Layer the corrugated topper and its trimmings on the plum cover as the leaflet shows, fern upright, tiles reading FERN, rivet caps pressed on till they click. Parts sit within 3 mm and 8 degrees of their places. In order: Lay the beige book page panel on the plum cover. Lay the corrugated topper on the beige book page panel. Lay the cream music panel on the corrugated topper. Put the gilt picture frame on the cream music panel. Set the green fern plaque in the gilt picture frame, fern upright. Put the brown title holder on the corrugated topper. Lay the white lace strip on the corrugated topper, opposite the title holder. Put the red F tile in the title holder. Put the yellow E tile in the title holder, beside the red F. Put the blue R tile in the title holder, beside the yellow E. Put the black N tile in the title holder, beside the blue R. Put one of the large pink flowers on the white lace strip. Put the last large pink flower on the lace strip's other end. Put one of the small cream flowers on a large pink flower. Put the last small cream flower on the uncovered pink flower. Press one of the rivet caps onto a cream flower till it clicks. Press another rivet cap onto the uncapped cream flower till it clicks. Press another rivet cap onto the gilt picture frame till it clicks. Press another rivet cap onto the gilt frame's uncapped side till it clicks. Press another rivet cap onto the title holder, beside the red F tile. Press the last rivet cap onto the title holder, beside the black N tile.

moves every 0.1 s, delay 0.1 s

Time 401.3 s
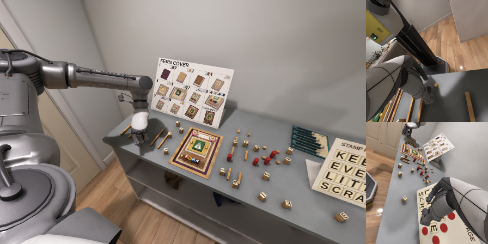C541 R641595286500600500443500582009t517533622i518569624m507547580r489543571e645529182 L451623360500600499491501600009t517467623i518431624m507453580r489457571e392536338 E526541

L493519498
L496513499
L498507499
L499503499
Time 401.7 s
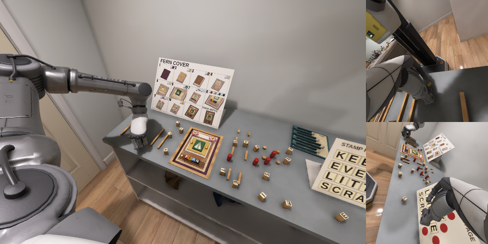C541 R642594286500600500443500582009t517533622i518569624m507547580r489543571e646529182 L449629359500600499490501600009t517467623i518431624m507453580r489457571e391539338 E526541

hold
L500500499
Lt500497500i500502500
Lt501494500i501505500
hold
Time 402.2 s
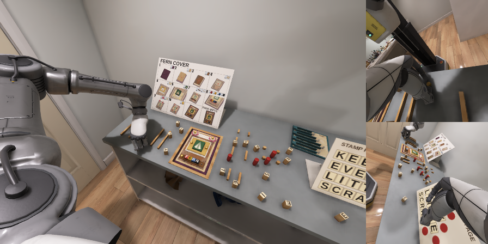C541 R641595286500600500443500582009t517533622i518569624m507547580r489543571e645529182 L449630359500600499490501600008t517467623i518431624m507453580r489457571e391539338 E526541

Lt501494500i500505500
Lt501494500i500505500
Lt501494500i500505500
Lt500498499i500501499
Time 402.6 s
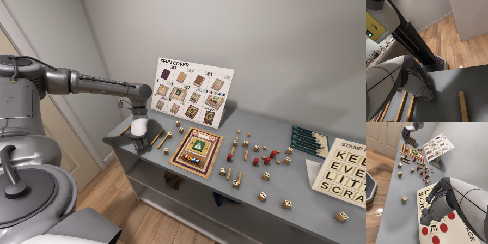C541 R641595286500600500443500582009t517533622i518569624m507547580r489543571e645529182 L449630359500600499490501600000t518459623i519437624m507453580r489457571e391539338 E526541

Lt501496498i501504498m500500499r500500499
Lt500494497i501505497m500500496r500500497
Lt500495498
Li501505498m500500497r500500497
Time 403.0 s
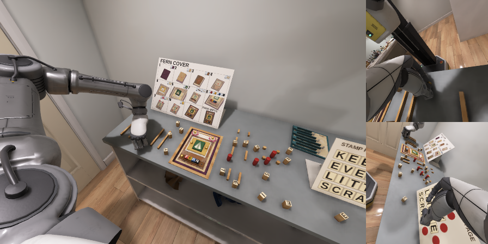C541 R641595286500600500443500582009t517533622i518569624m507547580r489543571e645529182 L449630359500600499490501600000t518458623i519438624m507453578r489457570e391539338 E526541

L499498499t500496499i500504499m500500497r500500497
L499496499t500497499i500503499m500500497r500500497
L499493499r500499498
L500491499
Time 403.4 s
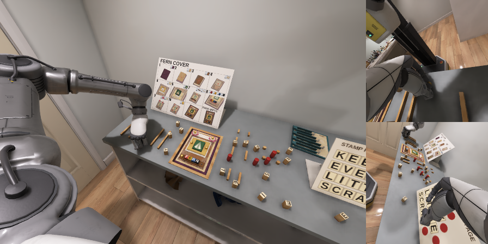C541 R641595286500600500443500582009t517533622i518569624m507547580r489543571e645529182 L449630359500600499490501600000t518458623i519438624m507453574r489456566e391539338 E526541

L500489500
L499488500
L499491499
hold
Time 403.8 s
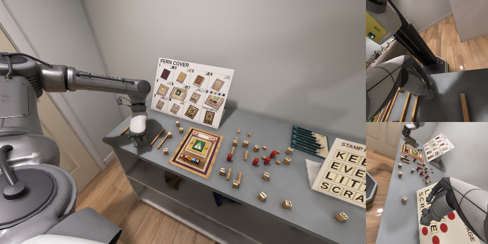C541 R641595286500600500443500582009t517533622i518569624m507547580r489543571e645529182 L449626359500600499490501600000t518458623i519438624m507453573r489456565e390537337 E526541

hold
L500500500
L501498499t500496498
L507491496t501495498i501504498
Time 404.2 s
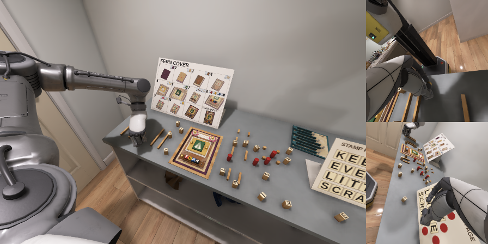C541 R642595286500600500443500582009t517533622i518569624m507547580r489543571e645529182 L449625359500600499490501600000t518458623i519438624m507453573r489456565e390537337 E526541

L517485493500501500500i501505498m500499499r500499499
L535487487500503500500m500499498e518497513
L552493481500505500500r500499498e529502521
L562497477500507500500e539506526
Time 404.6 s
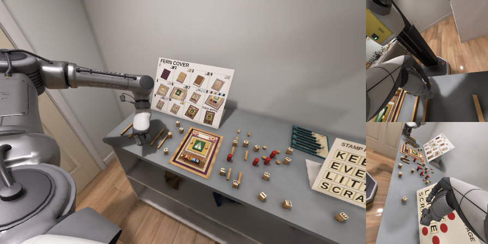C541 R642594286500600500443500582009t517533622i518569624m507547580r489543571e646529183 L457621357500600499492501600000t518458623i519438624m507452572r489455564e394536339 E526541

L564499476500508499500t501493497i501506497m500500499e545510527
L564499475500509499500t501492497i501507497m500500498r500500498e552511527
L564499475499509499500t501491497i502508496r500499498e557510525
L564500475499509499500i502509496m500499498
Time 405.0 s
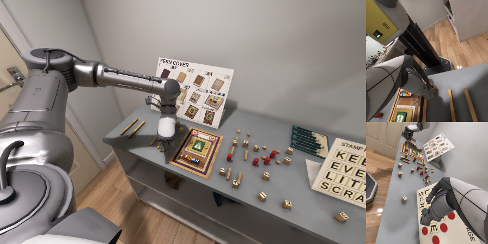C541 R641595286500600500443500582009t517533622i518569624m507547580r489543571e645529182 L483620347499600499504501600000t518458623i519438624m507452570r489454562e411539350 E526541

L563500476500508499500t501490496i502510495
L556500479500506499500t501489495
L546502483500504499500t501489495e547507507
L530505489t501489495r500500499
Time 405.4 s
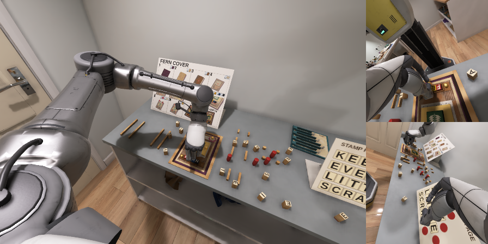C541 R641595286500600500443500582009t517533622i518569624m507547580r489543571e645529182 L509620338499600499515501599000t518458623i520438624m507451568r489453561e435544358 E526541

L516507493t501489496
L506505497
L502503499
hold
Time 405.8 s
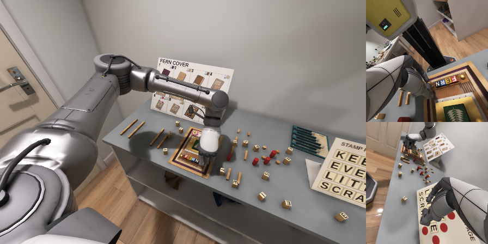C541 R641594286500600500443500582009t517533622i518569624m507547580r489543571e645529182 L518623335499600499517501599000t518458623i520438624m507451568r489453560e445545359 E526541

L499500499500500499500
hold
hold
L499499500
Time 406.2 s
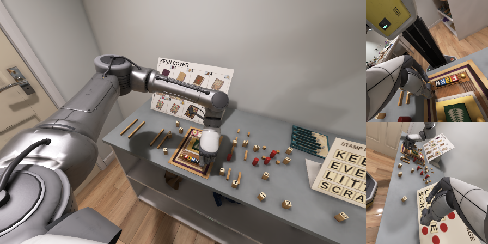C541 R641594286500600500443500582009t517533622i518569624m507547580r489543571e645529182 L518623335500600499517501599000t518458623i520438624m507451568r489453560e445546359 E526541

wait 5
L498499500
hold
hold
hold
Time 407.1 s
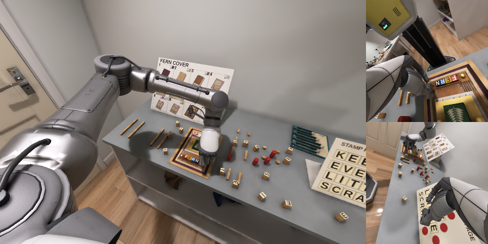C541 R641594286500600500443500582009t517533622i518569624m507547580r489543571e645529182 L518623335500600499517501599000t518458623i520438624m507451568r489453560e445546359 E526541

L497504499500500499500
L497509500
L497508500501500499500
L499505500
L499503499
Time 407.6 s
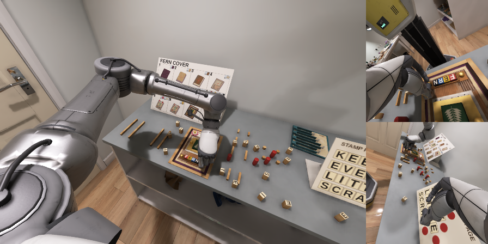C541 R641594286500600500443500582009t517533622i518569624m507547580r489543571e645529182 L518626335501600499517501599000t518458623i520438624m507451568r489453560e444547359 E526541

L499503499
L499504499
L499504500
L498505500
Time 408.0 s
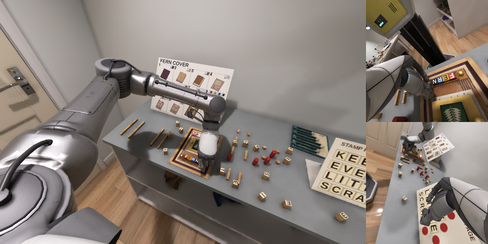C541 R641594286500600500443500582009t517533622i518569624m507547580r489543571e645529182 L518627335501600500517500599000t518458623i520438624m507451568r489453560e444548359 E526541

L498507500
hold
hold
L498503500
L498501500
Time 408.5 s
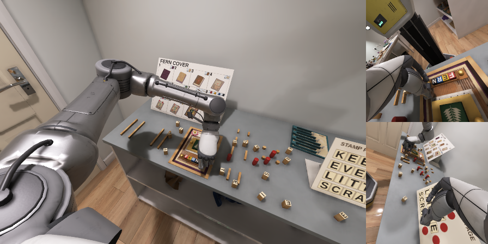C541 R641595287500600500443500582009t517533622i518569624m507547580r489543571e645529183 L518628335501600500517500599000t518458623i520437624m507451568r489453560e444549359 E526541

hold
L498501500
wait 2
L498500500t501495498i500505498
Lt500501500i500501500
